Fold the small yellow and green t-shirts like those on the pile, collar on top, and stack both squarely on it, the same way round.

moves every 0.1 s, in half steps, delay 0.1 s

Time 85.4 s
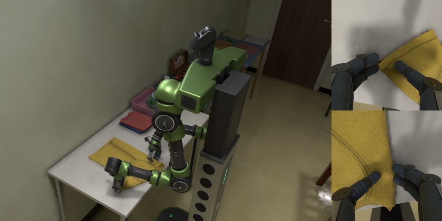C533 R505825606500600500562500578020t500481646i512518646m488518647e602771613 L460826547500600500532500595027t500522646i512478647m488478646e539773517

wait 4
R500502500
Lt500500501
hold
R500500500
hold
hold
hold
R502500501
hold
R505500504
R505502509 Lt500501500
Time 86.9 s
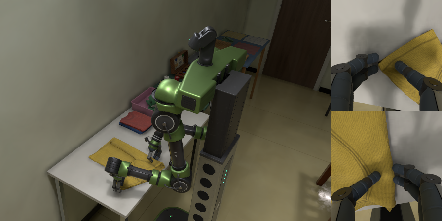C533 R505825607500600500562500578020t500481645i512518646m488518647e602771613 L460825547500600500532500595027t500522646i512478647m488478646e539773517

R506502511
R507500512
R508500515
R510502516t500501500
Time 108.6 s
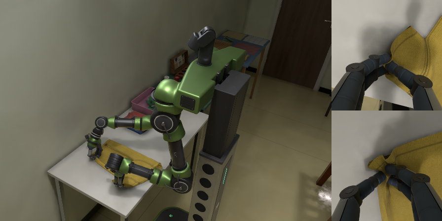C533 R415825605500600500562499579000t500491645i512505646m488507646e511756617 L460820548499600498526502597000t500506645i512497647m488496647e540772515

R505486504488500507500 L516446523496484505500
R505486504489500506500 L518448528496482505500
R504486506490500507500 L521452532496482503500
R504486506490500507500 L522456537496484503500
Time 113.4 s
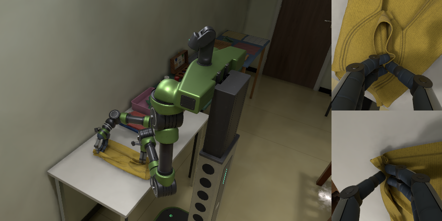C533 R419822616478591464555542572000t500491645i512505646m488506646e523763628 L489821597491598485511516598000t500506645i512497647m488496647e518775507

R501496498510500493500t500517491i500489494m500489494 Lt500484491i500512493m500512493
R499494497516500490500t500501497i500503498m500502498 L504498500505502498500t500499497i500499497m500499497
R499494497522500486500t500489500i500513500m500512500 L504498502506502496500t500510501i500488500m500488500
R497494496527500484500t500487501i500515501m500514501 L503498504509504495500t500513502i500486501m500487501
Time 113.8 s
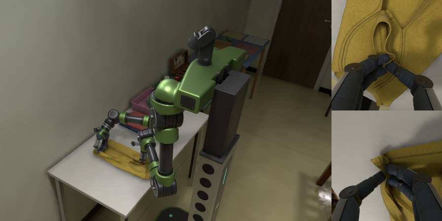C533 R419822615482593469556536575000t500491644i512507645m488508645e523763627 L489821597492599486511514598000t500506643i512495646m488495646e519775506

R496494494531500481500t500487501i500513501m500513501 L503498504509504495500t500513502i500487501m500488501
R495494496533500482500t500495501i500506501m500506501 L504498502509504495500t500505501i500494500m500495500
R495494496530500483500t500499500i500501500m500501500 L504498502508502497500t500501500i500499500
R497496496524500487500 L504498502506502496500
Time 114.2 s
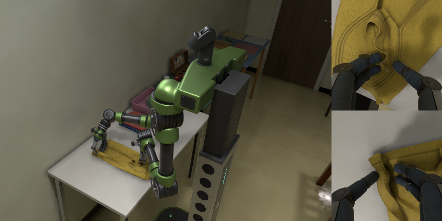C533 R418822615492599486559516579025t500478645i512521647m488521647e519761624 L489821598495600491514509599019t500519646i512482647m488483646e520775505

R499494497518500491500 L504498502505502498500
hold
hold
hold
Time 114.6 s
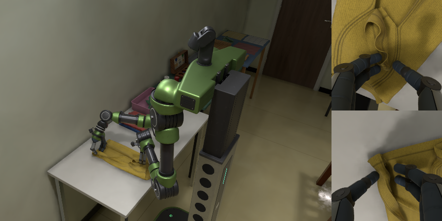C533 R418821615497600495559505580024t500479645i512520646m488521647e516759622 L489821598496600494515506599018t500519646i512483647m488483646e520775504

hold
R503500504501500498500 L504500502
R506500507504500497500 L505500504501500498500
R507500512 L506500507504500497500
R510500516506500496500 L505500509
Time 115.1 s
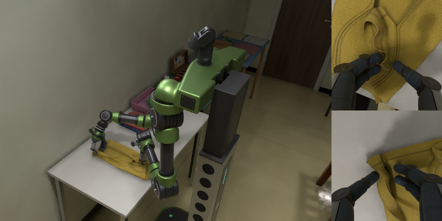C533 R418821616498600497559504580024t500479645i512520646m488521647e516759622 L490821598496600495515506599018t500519646i512483647m488483646e520775504

R512500521506500496500 L506500511504498497500
R513500524509500495500 L507500514504498495500
R516500527 L508500515506500496500
R517500525506500496500 L510500516506500496500
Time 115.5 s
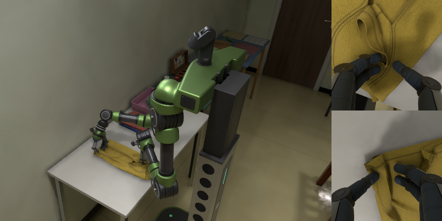C533 R420822619500600500559499580024t500479645i512520646m488521647e516759622 L490821600499600497514503599018t500519646i512483647m488483646e520775505

R517500525 L510500516506500496500
R516500527504500497500 L510500516506500496500
R516502527504500497500 L510500516506500496500
R516502527 L510500516505500498500
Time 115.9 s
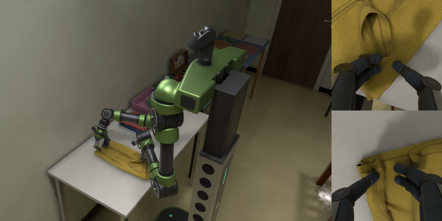C533 R423822624502600503559496580024t500479645i512520646m488521647e517760623 L492821603501600501514499599018t500519646i512483647m488483646e520775505

R516502527503500499500 L510500516505500498500
R516500527 L510498516505500498500
R515500525 L508498515505500498500
R514500522 L508498515505500498500
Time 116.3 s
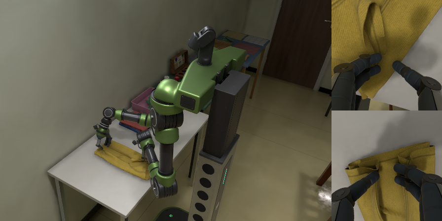C533 R425822629503600504559495580024t500479645i512520646m488521647e519761625 L493822606502600504514496599018t500519646i512483647m488483646e519775506

R512500517 L507500512504500497500
R509500513 L505500509
hold
hold
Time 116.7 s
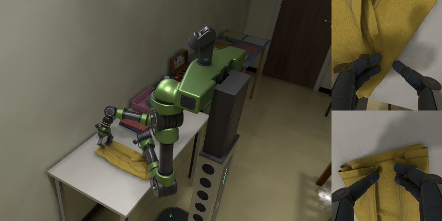C533 R427823632503600504559495580024t500479645i512520646m488520647e520761626 L494822608504600505514494599018t500519646i512483647m488483646e519775507

hold
L503498499
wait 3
R507490503 L503492499
R512478508499502502500 L503482499502498501500
R521464512496506503500 L504468497
